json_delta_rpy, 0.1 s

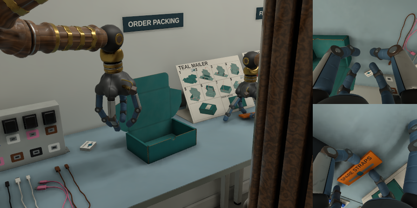R 586 -498 13, 0 0 -100, 99 -16 0, 37, tips 0 -29 163, 130 0 169, 0 28 163, -130 0 170. L 472 232 197, 4 -5 -100, -77 63 -6, 43, tips 0 31 179, 31 0 179, 0 -31 179, -31 0 179. Base. Camera -406 577 590, 82 -46 -34, -50 -87 -4

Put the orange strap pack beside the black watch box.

{"right": {"position": {"x": 0.0, "y": -0.1, "z": 3.8}, "grip": 0.11, "thumb": {"thumb_x": 0.0, "thumb_y": 1.1, "thumb_z": -0.9}, "index": {"index_x": -2.5, "index_y": 0.0, "index_z": 1.5}, "ring": {"ring_x": 1.4, "ring_y": 0.0, "ring_z": 0.6}}}
